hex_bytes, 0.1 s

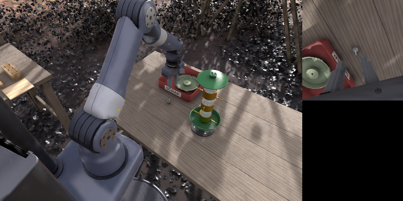R 71 710 809, 0 100 0, -79 -1 -61, 32. Base. Camera 881, -4 71 70, 100 6 0

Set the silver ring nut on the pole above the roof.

79D80D92E7F8808842B5E800800800
